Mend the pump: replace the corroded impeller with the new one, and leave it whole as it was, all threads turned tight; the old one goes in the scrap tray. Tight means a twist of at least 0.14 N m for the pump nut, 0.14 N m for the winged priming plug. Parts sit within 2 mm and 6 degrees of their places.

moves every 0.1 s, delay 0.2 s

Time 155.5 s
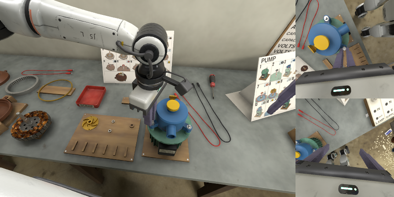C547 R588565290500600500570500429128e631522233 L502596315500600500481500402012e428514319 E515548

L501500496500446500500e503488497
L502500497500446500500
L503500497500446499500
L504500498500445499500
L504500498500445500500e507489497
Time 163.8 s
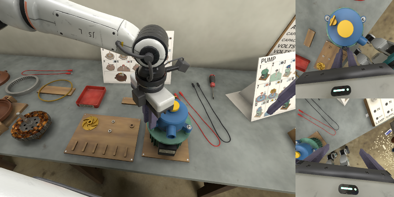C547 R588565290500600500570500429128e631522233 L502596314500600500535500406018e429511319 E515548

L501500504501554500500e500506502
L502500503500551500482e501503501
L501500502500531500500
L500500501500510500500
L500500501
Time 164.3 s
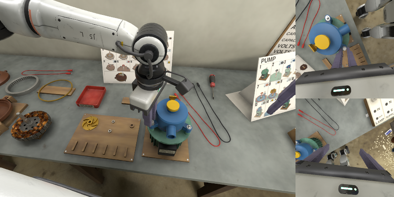C547 R588565290500600500570500429128e631522233 L502596316500600500441500419012e428515320 E515548

L500500500500496500500
L499500499500477500500
L499500498500456500500
L499500497500447500500
L500500496500446500500
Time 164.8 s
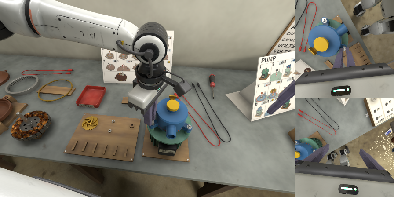C547 R588564290500600500570500429128e631522233 L502596315500600500471500404012e428514319 E515548

L501500496500446500500e503490498
L502500497500445500500e504488497
L503500497500445500500
L503500497500446500500
L504500498500446500500
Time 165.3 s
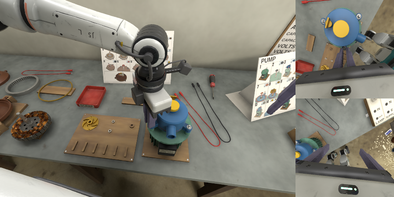C547 R588565290500600500570500429128e631522233 L503595313500600500568500427012e430509318 E515548

L504500499500449500500
L503500500500469500500e504492498
L501500500500490500500
hold
hold
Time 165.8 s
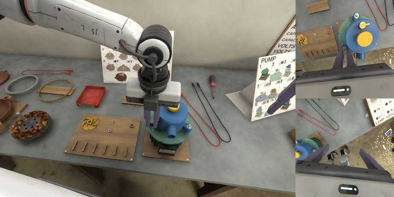C547 R588565290500600500570500429128e631522233 L504596312500600500599500488012e432506317 E515548

L500500500500500500510
L500500500500500500506
hold
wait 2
L501500500
L500500500500504500500
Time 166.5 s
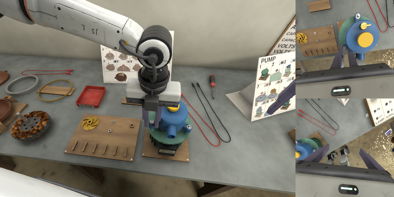C547 R588565290500600500570500429128e631522233 L504596312500600500599500488018e432506317 E515548

L498500501500523500500
L497500501500544500500
L496500502500553500500
L497500503500554500500e494508502
L498500503500554500500
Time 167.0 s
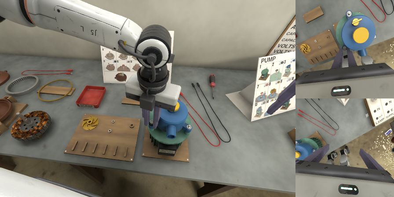C547 R588565290500600500570500429128e631522233 L503596312500600500584500445018e430509318 E515548

L498500503500554500500
L499500504500554500500
L500501504500554500500e499507502
L501501504500555500500e500504501
L501500504500551500482
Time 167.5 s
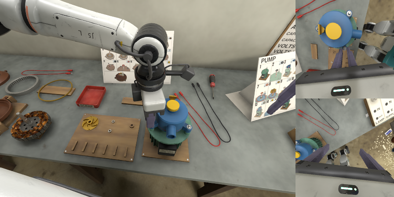C547 R588565290500600500570500429128e631522233 L502596314500600500495500400018e428514319 E515548

L501499502500531500500
L500500501
L500500501501501500500
L500500500501496500500
L499500499500477500500
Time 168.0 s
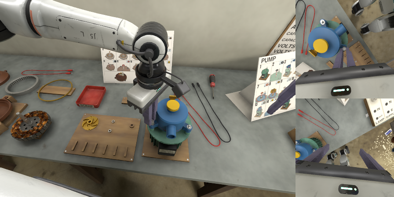C547 R588565290500600500570500429128e631522233 L502595316500600500440500420012e428515320 E515548

L499500497500456500500
L499500497500447500500
L500500496500446500500e502491498
L501500496500446500500e503488497
L502500497500446500500e504491498
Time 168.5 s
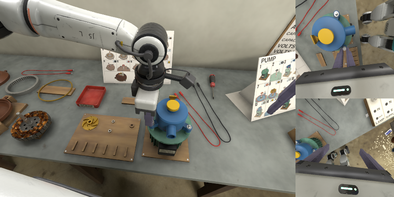C547 R588565290500600500570500429128e631522233 L502596314500600500512500401012e429513319 E515548

L503500497500446500500
L503500497500445499500e504490497
L504500498500445499500
L504500499500450500510
L503500500500469500506
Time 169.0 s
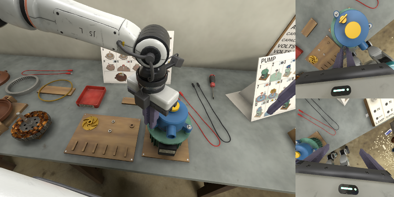C547 R588565290500600500570500429128e631522233 L503595312500600500587500451012e431507318 E515548

hold
hold
L500500500500500500500
hold
L500500500500504500500
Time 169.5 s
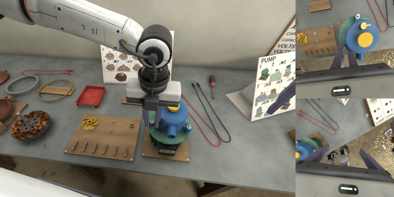C547 R588565290500600500570500429128e631522233 L504595312500600500599500488019e432506317 E515548

L498500501500524500500
L496500501500544500500e495507502
L496501501500552500500e494507502
L497501503500554500500e495508502
L498500503500555500500
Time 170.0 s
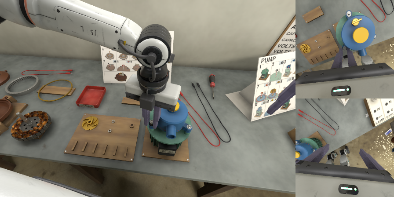C547 R588565290500600500570500429128e631522233 L503596313500600500578500437018e430509318 E515548

L498500504500555500500
L499500504500554500500
L500500504500554500500
L501500504500554500500e500504501
L501500504500550500482
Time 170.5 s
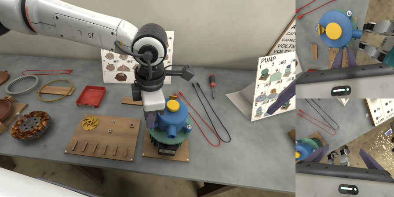C547 R588565290500600500570500429128e631522233 L502596314500600500494500400018e428514319 E515548

L501500502500531500500
L500500501500511500500
hold
hold
hold
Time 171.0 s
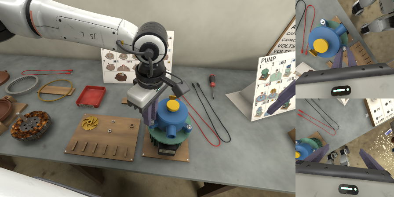C547 R588565290500600500570500429128e631522233 L502595316500600500439500421013e428515320 E515548

L501500500501496500500
L500500499501477500500
L499500497500456500500
L500500496500447500500
L501500496500445500500e502490498
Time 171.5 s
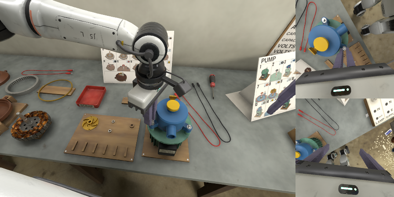C547 R588565290500600500570500429128e631522233 L502595315500600500460500408012e428514320 E515548

L502500496500445499500e503489497
L503500497500445499500e503490497
L503500497500446499500
L504500498500446499500
L504500499500445499500
